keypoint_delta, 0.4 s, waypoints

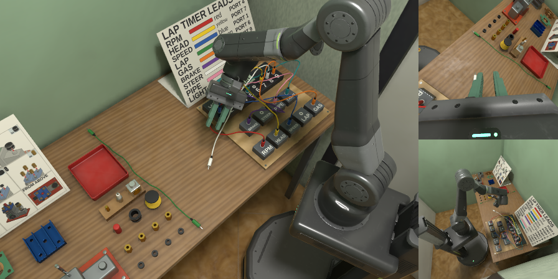R 23 839 619, -36 77 -53, -92 -36 11, 20. Base. Camera 1042, 1 83 56, 100 -1 0

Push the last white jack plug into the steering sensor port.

R477639520543471456539498467 B500500500
